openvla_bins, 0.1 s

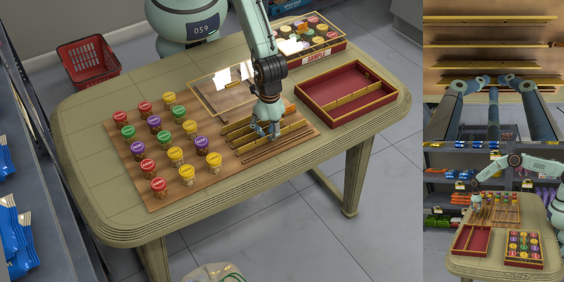R 176 -25 1378, 6 68 73, 100 -2 -7, 16, tips 0 -16 147, 14 8 147, -14 8 147. Base. Camera 1048, -6 -68 -73

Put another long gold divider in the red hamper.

128 129 128 128 128 128 29 128 128 128 128 128 128 128 128 128 128 128 128
